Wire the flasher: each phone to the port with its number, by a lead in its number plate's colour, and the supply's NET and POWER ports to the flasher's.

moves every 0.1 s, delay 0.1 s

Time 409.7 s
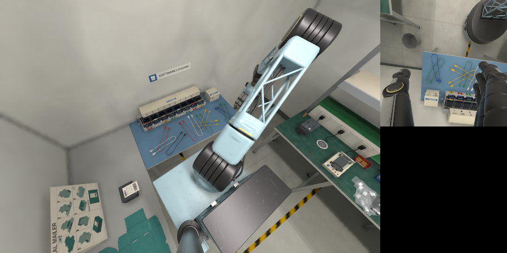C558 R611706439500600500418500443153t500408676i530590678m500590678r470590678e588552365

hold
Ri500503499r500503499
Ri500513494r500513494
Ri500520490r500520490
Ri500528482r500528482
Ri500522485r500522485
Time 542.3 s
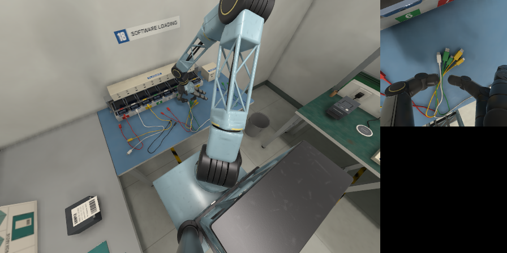C558 R496691428519598502598481512017t500479658i530622659m500519660r470625657e536535374

R500500500500500500500
R500503501
R500512502500501500500
R501521503500502500500
R501524503
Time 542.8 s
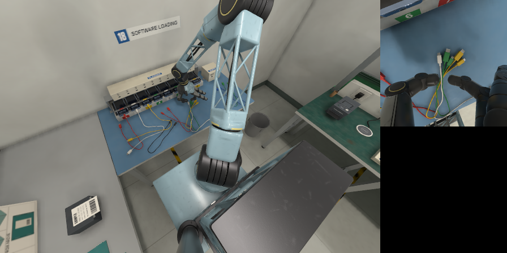C558 R496693429519598502598481511017t500479658i530622659m500519660r470625657e536536375

R500521501500501500500
R500516501e498511510
R500514500e500510509
R501511500
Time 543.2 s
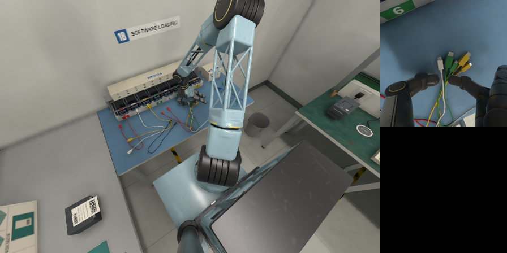C558 R496702429519598501598481509017t500479658i530622659m500519660r470625657e534541380

R500508500
R500504500
hold
hold
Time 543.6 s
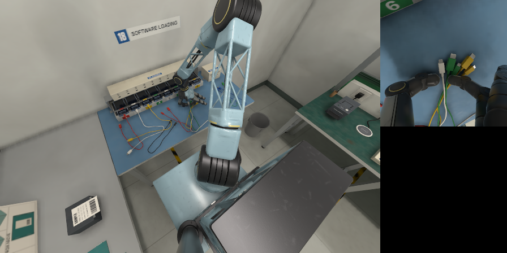C558 R496705430519598502598481509017t500479657i530622659m500519660r470625657e534544382

Rt500502501i500502498m500497500
Rt500504501m500495500
Rm500495500
Rt500504500i500503497m500495500
Rt500503500m500495500
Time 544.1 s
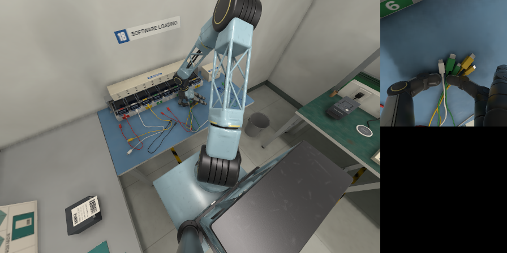C558 R496705430519598502598481509009t500483658i530621660m500515660r470625657e534544382

R500501500t500503500m500495500
Rt500504500m500495500
Rt500501500m500495500
Rt500498500m500494499
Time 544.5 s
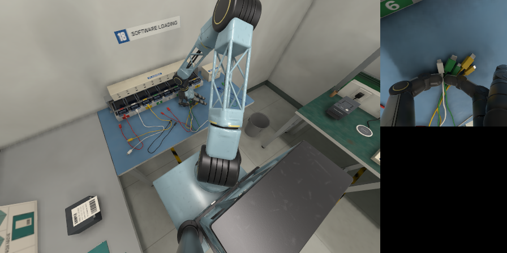C558 R496706430519598502598481509001t500486658i530621661m500510661r470625657e534544382

Rt500498500m500494499
Rt500499500m500497499
Rt500504499i500503497m500495497r500498502
R500500500i500501499r500496503
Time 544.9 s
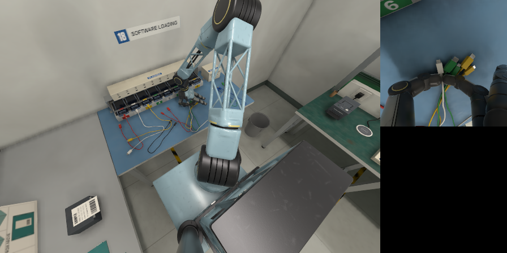C558 R496706430519598502598481509000t500485657i530621661m500507661r470625657e534544382

R500498500r500496504
R500493500i500501499m500494496
R500485500i500501499r500495504
R500478500i500500499r500496503
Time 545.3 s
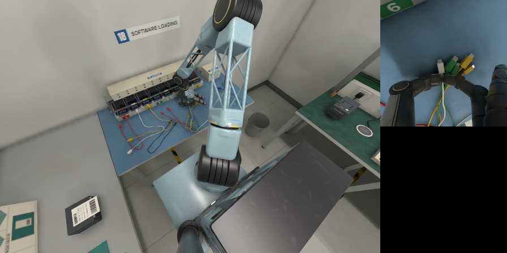C558 R496704430519598502598481509000t500486658i530618663m500507661r470621660e534543381

R500475500i500500499e506487487
R500478500i500501499r500496503e506489489
Rr500495503e504495494
R500497500
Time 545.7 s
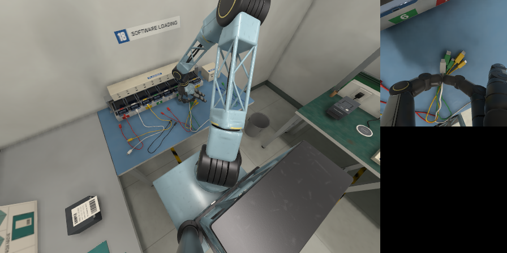C558 R496694430519598502598481509000t500486658i530613666m500507661r470616664e535538376

Ri500504497r500497502
hold
hold
R492500496500497500500
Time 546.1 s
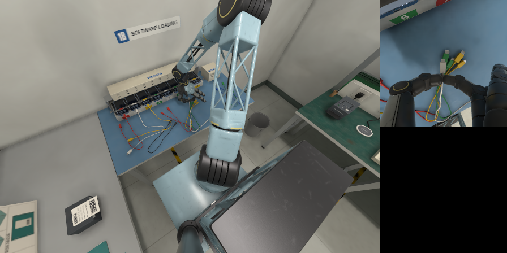C558 R496694430519598502598481509000t500486658i530616665m500507661r470612667e536537376

R482499491500493500500
R471500486500487499500e486498501
R465501483500483499500e484499502
R465504483500484500500
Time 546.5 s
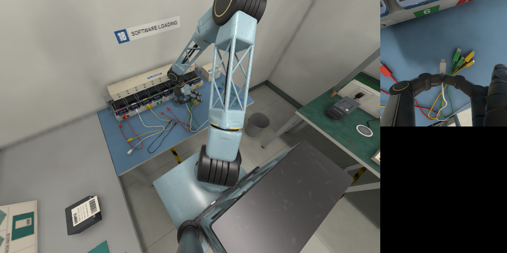C558 R488694426519598504596481522000t500486658i530617664m500507661r470612667e532537376

R467506484500489500500t500504498m500493496r500499501
R474509487500494500500
R481513491t500505498i500499500m500492495r500498501
R490514495i500498502m500491495r500496502e493510509
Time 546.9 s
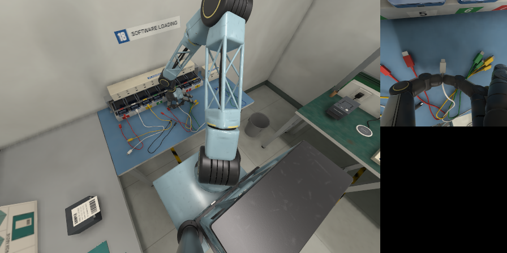C558 R476698420519598507591480536000t500486658i530617664m500507661r470611668e524537377

R495514498t500505497i500497502m500490494r500495503
R499512499t500506497i500498501r500493504
R499511500i500497502m500489493r500492504
R500507500t500507497i500494504m500488493r500492504
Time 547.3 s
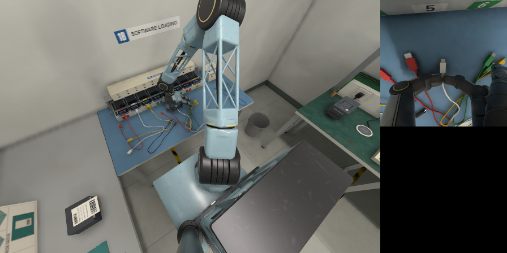C558 R473703419518598507591480536000t500487658i530612667m500507661r470605671e521541381

Rt500507496i500492505r500493503
Rr500495503
Ri500495503r500496502
Ri500496502
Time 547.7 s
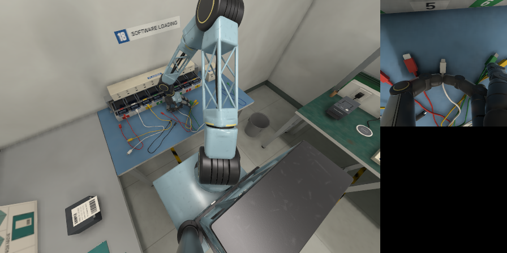C558 R473705419518598507591480536000t500487658i530605672m500507661r470597675e520542382

Rt500505497i500500499m500491494r500503499
Rt500500499i500511493m500500497r500514492
Rt500495500i500516489m500508499r500522487
Rt500493500i500516489m500510499
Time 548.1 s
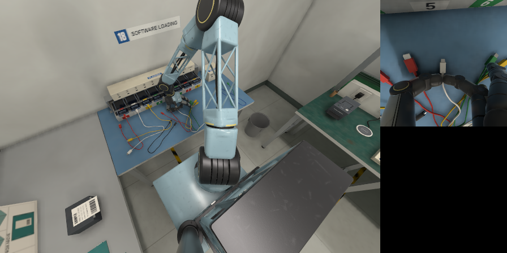C558 R473705419518598507591480536000t500487657i530609669m500508660r470604672e520542382

Ri500513490m500510500r500515489
Rm500505500r500509492
Rt500499500
hold
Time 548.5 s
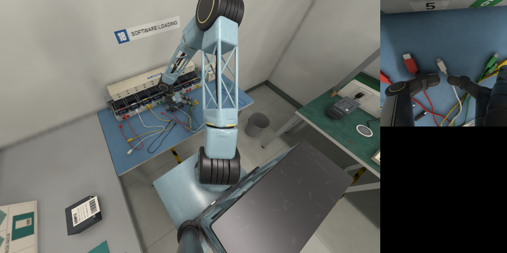C558 R473705419518598507591480536014t500480658i530624658m500518660r470622659e520542382

Rr500502499
hold
hold
R498487502t500499500m500501500
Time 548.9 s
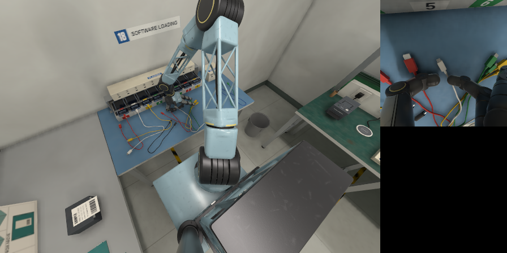C558 R473705419518598507591481536014t500480658i530625657m500518660r470626656e520542382

R499473505500502500500
R514464511500510499500e517482484
R532466516500519498500t500499500e523484484
R547477520500527498500e523490489
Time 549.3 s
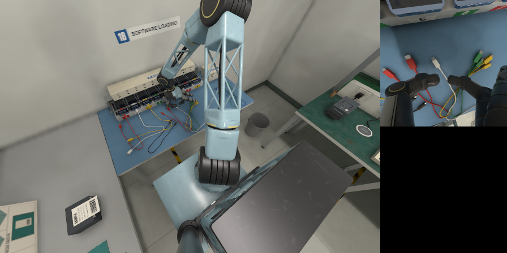C558 R477694422520598506594479527016t500480658i530625657m500518660r470625657e523537377

R551490519500531497500e518498496
R544501517500525497500e514504503
R534507513500517498500
R519505506500508499500
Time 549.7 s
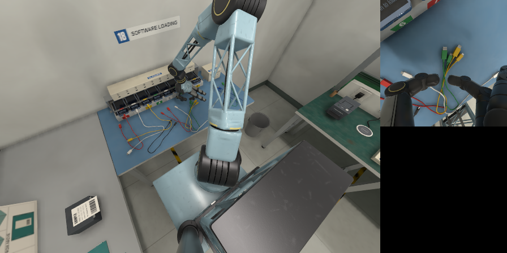C558 R495690429523597498597477490016t500479658i530625657m500519660r470625657e531535374

hold
R500499501500500499500
hold
R500500500
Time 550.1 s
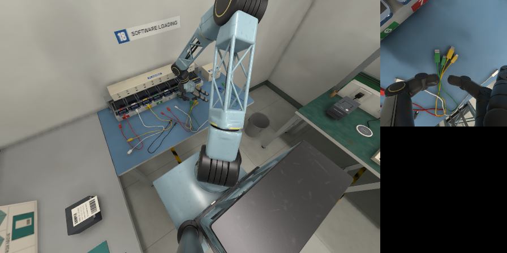C558 R499691430524597496596476486016t500479658i530625657m500519660r470625657e533536376

R500502499
R499511500500505500500
R498520502500510500500
R498524502500511500500e496517516
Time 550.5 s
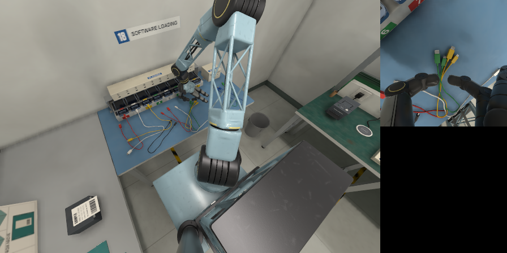C558 R498694430524597495595476481016t500479658i530625657m500519660r470625657e532537377

R499522501500509500500e498516514
R500519500500505500500
R500516501
R499513500
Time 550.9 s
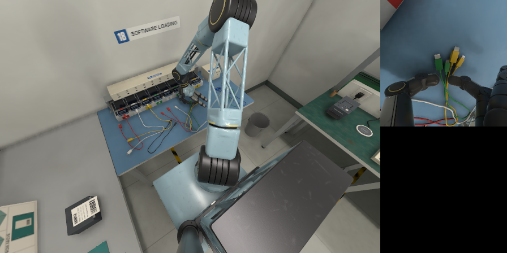C558 R498703431523597492593475471016t500479658i530625657m500519660r470625657e530544382

R500510500
hold
Rt500503501m500497500
Rt500504501m500495500
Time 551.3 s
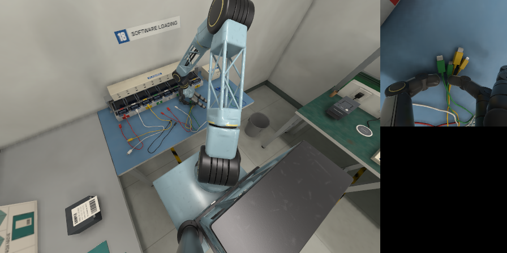C558 R498705431523597493593476471015t500481656i530625657m500519660r470625657e530546384

R502504499
Rt500504501m500495500
Rm500495500
Rt500504501m500495500
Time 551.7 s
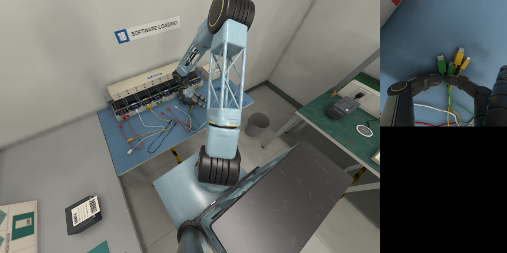C558 R497705431522597493593477471006t500484657i530625657m500513660r470625657e530545384

Rt500504500m500495500
Rt500504500m500496500
Rt500504500m500497500
Rt500499500m500495500
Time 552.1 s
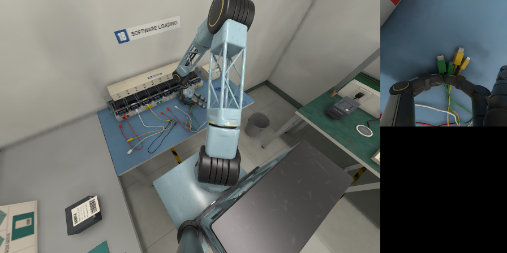C558 R498705431522597493593477471000t500486658i530625657m500508660r470625657e530545384

Rt500502499m500495498
Rt500508496i500497503m500487492r500496503
Rt500514492i500493506m500480485r500493506
R502501499t500515491i500491508m500477483r500492507
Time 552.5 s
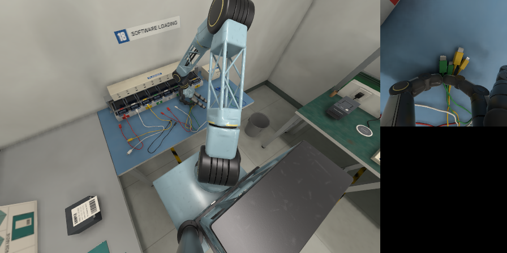C558 R498705431522597493593477471000t500486658i530623658m500507661r470622659e530546384

R502494499t500515491i500492506r500492506
R501485500i500492506r500492506e504492493
R500477500t500512493i500492505m500482488r500492506e505487489
R501475500t500509495i500495503m500487492r500492505e505486488
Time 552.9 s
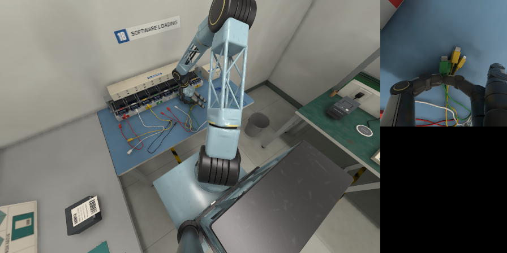C558 R498701431523597493593476471000t500487658i530610669m500506660r470613667e530544383

R499480500t500507496i500499501m500489494r500492505
Rr500495503
R500498500t500508496i500505497m500489493r500495503
Rr500495503
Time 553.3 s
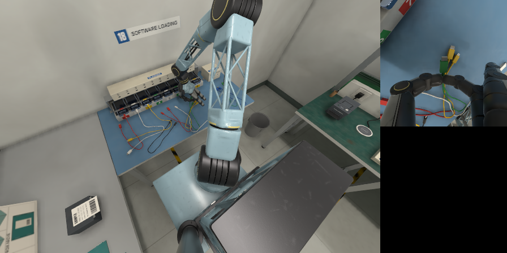C558 R498695431523597493593475471000t500487658i530604673m500506661r470605672e531539379

Rr500496502
R507499499
R518498499500501500500r500499500
R531496498r500498501
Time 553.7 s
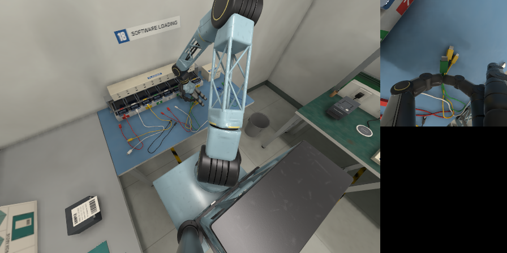C558 R500695430524597492593475471000t500488658i530607671m500506661r470600674e532539378

R539495498r500497501e522492489
R543496497500501500500r500497501e525492488
R544498495500502500500e524493489
R543501494r500497501e521494489
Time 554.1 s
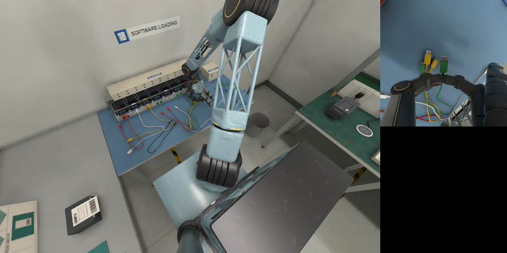C558 R516693430523597492592476470000t500488658i530607671m500506661r470597675e540536374

R542504492500501500500e520496491
R541507492e519498492
R538508492e517500495
R532511492e514502498
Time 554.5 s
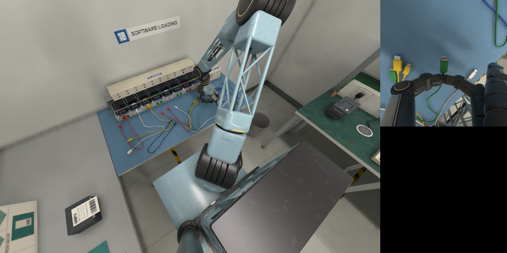C558 R534695427523597492592476469000t500488658i530607671m500506661r470595676e548535370

R524513494e510504501
R516514496e507506504
R510513497
R505512498
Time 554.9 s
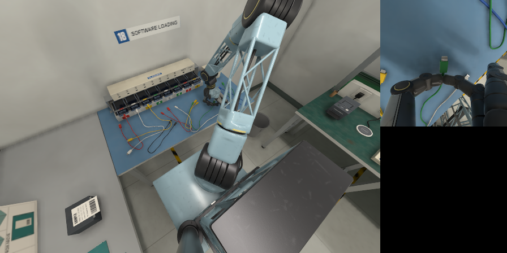C558 R543700424523597492592476469000t500488659i530607671m500506661r470595676e553537371

R501512500
R500509500
hold
hold
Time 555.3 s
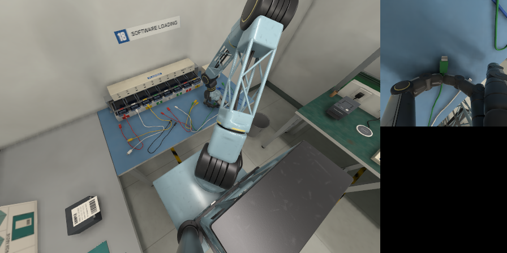C558 R544705424523597492592476469000t500488659i530607671m500506661r470595676e553539373

hold
hold
Rt500506496i500502498m500490494r500503499
Rt500501497i500506496m500498496r500514493
Rt500495499i500513490m500508499r500521487
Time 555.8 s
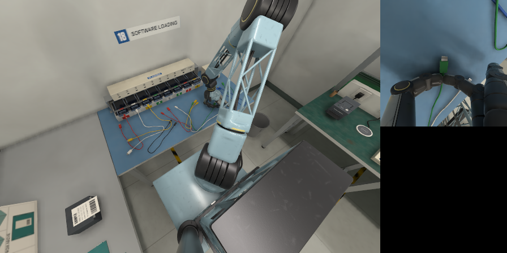C558 R544705424523597492592476469000t500488659i530607671m500506661r470596676e553539373

Rt500493500i500514489m500511500r500524484
Rt500492501i500510492m500511501r500516489
Rt500495501i500507495m500506501r500510492
Rt500498500m500502500r500505496
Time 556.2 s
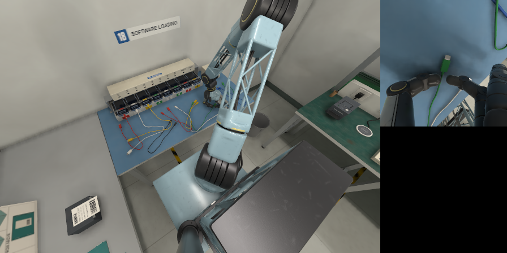C558 R544705424523597492592476469012t500481658i530616665m500517660r470622660e553539373

Ri500505496
Ri500506495r500504496
Rr500502498
hold
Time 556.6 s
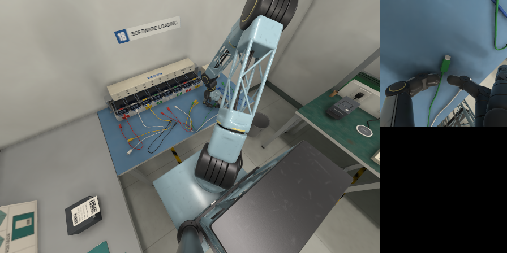C558 R544705424523597492592476469014t500480658i530623659m500517660r470623658e553539373

Rr500503497
hold
R499493502t500499500m500501500
R497480506
R487468507e497485485
R471463506500498500500m500501500e491482484
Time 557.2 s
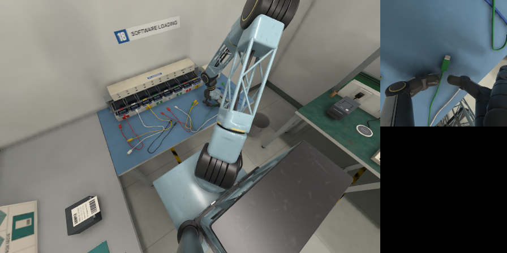C558 R543701425523597492592476469015t500480658i530624658m500518660r470622659e553537371

R455467504500495500500e482484489
R443477503500494500500e475490497
R439490502500494500500e472499507
R438502502499494500500e472506514
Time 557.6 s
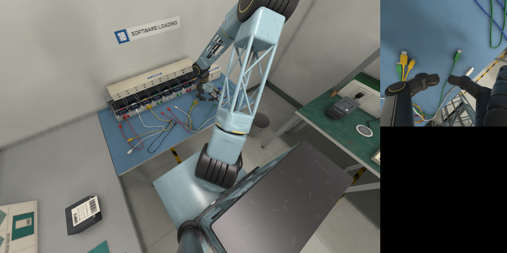C558 R527688427523597494593476474016t500479658i530624657m500519660r470622659e546531367

R444508501499494500500e474511517
R456511501e479511515
R473508501500498501500
R488504500
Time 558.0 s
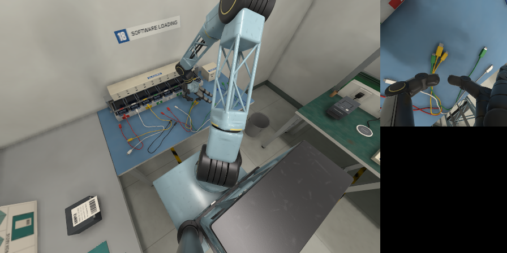C558 R504690427524597495595475481016t500479658i530624657m500519660r470622659e535534373

hold
hold
hold
R501510501
